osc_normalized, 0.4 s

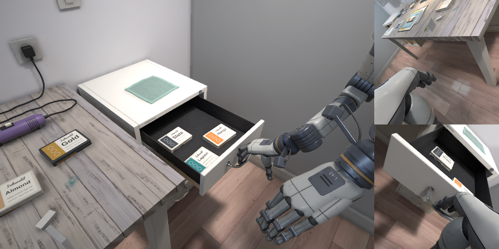R 232 -275 48, -1 -1 -100, 55 -83 0, 96, tips 15 -12 123, 21 96 126, 4 106 125, -13 107 122, -28 105 102. L 324 -19 236, 0 0 -100, -100 0 0, 96, tips 15 12 123, 21 -106 124, 4 -106 125, -13 -107 122, -28 -104 102. Camera 569 146 640, -18 -75 -63, -97 24 0

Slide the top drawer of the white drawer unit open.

[0.090, -0.058, 0.453, 0.000, 0.000, 0.000, -1.00, 0.000, 0.000, 0.000, 0.000, 0.056, -0.012, 0.000, 0.000, 0.000, 0.000, 0.000, 0.000, 0.000, 0.000, 0.000, 0.000, 0.000, 0.000, 0.000, 0.000, 0.000, -1.00, 0.000, 0.000, 0.000, 0.000, 0.000, 0.000, 0.000, 0.000, 0.000, 0.000, 0.000, 0.000, 0.000, 0.000, 0.000]
